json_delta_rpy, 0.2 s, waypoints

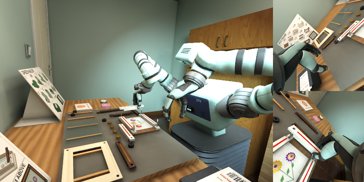R 465 -121 910, 2 -1 -100, 2 -100 1, 15, tips 13 25 104, 18 52 105, 3 53 105. L 486 199 975, 0 0 -100, -100 0 0, 44, tips 13 -11 104, 18 -68 105, 4 -67 105. Base. Camera 783 514 1131, -43 -88 -19, -90 43 5

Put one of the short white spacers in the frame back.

{"right": {"position": {"x": -0.6, "y": -0.2, "z": -7.9}, "rotation": {"roll": 0.1, "pitch": -0.4, "yaw": -0.3}, "grip": 0.01, "thumb": {"thumb_x": 1.2, "thumb_y": 15.1, "thumb_z": -4.7}, "index": {"index_x": -0.6, "index_y": -10.5, "index_z": -3.4}, "middle": {"middle_x": 0.4, "middle_y": -4.8, "middle_z": -1.9}}, "left": {"position": {"x": 0.1, "y": 0.0, "z": 0.0}, "grip": 0.55, "thumb": {"thumb_x": 0.1, "thumb_y": 0.1, "thumb_z": 0.0}, "index": {"index_x": 0.0, "index_y": -0.2, "index_z": 0.0}, "middle": {"middle_x": 0.1, "middle_y": -0.7, "middle_z": -0.8}}}
